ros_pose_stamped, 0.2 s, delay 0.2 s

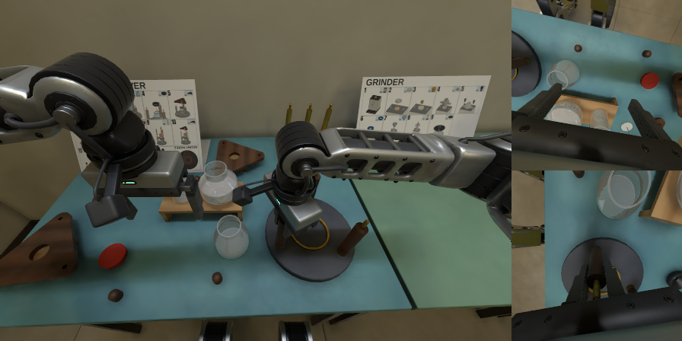R 319 -60 120, 0 0 -100, 89 45 0, 24. L 301 160 204, 0 0 -100, 0 100 0, 110. Base. Head 0 46. Camera 121 0 495, 69 0 -72, 0 -100 0
right_pose: {position: {x: 0.3189, y: -0.0596, z: 0.1200}, orientation: {x: -0.525, y: -0.851, z: 0.001, w: 0.000}}
right_gripper: {position: 0.0239}
left_pose: {position: {x: 0.3012, y: 0.1604, z: 0.2042}, orientation: {x: -0.001, y: 1.000, z: 0.000, w: 0.000}}
left_gripper: {position: 0.1100}
base: {forward: 0.0000, left: 0.0000, turn_left: 0.000}
head: {pan: 0.000, tilt: 0.803}

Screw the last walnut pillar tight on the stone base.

right_pose: {position: {x: 0.3189, y: -0.0596, z: 0.1202}, orientation: {x: -0.849, y: -0.528, z: 0.001, w: 0.001}}
right_gripper: {position: 0.0000}
head: {pan: 0.000, tilt: 0.804}
